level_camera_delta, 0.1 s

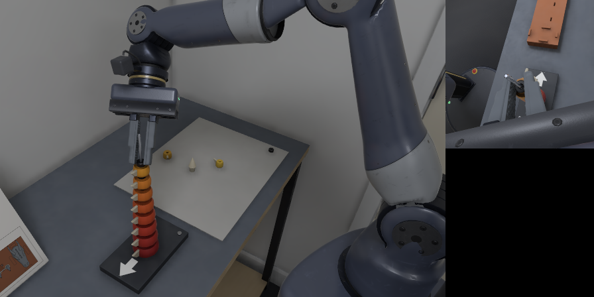R -107 407 501, -1 76 -65, -100 2 4, 14. Base. Camera 661, 5 60 80, 100 -8 0

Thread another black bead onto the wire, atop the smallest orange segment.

R500500500500500500527 B500500500
